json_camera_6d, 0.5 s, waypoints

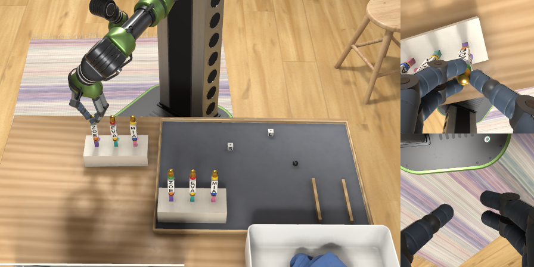R -321 -350 2322, -3 68 73, -62 56 -55, 27, tips 0 -23 145, 12 22 147, -12 22 147. L -296 -49 1567, -1 68 73, -94 -26 22, 3, tips 0 10 145, 12 -9 146, -12 -11 147. Base. Camera 2102, 2 -68 -73
{"right": {"position": [-0.321, -0.350, 2.322], "rotation": [0.781, 0.470, -0.410, -0.623, 0.560, -0.546], "gripper": 0.027, "thumb": [0.000, -0.023, 0.145], "index": [0.012, 0.022, 0.147], "middle": [-0.012, 0.022, 0.147]}, "left": {"position": [-0.296, -0.049, 1.567], "rotation": [-0.337, 0.686, -0.645, -0.941, -0.257, 0.219], "gripper": 0.003, "thumb": [0.000, 0.010, 0.145], "index": [0.012, -0.009, 0.146], "middle": [-0.012, -0.011, 0.147]}, "base": [0.000, 0.000, 0.000]}

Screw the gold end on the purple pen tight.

{"right": {"position": [-0.321, -0.351, 2.322], "rotation": [0.781, 0.471, -0.410, -0.623, 0.559, -0.546], "gripper": 0.027, "thumb": [0.000, -0.023, 0.146], "index": [0.012, 0.021, 0.147], "middle": [-0.012, 0.021, 0.147]}, "left": {"position": [-0.294, -0.050, 1.567], "rotation": [-0.953, 0.212, -0.216, -0.302, -0.701, 0.646], "gripper": 0.000, "thumb": [0.000, 0.002, 0.142], "index": [0.012, -0.004, 0.144], "middle": [-0.012, -0.002, 0.144]}, "base": [0.000, 0.000, 0.000]}
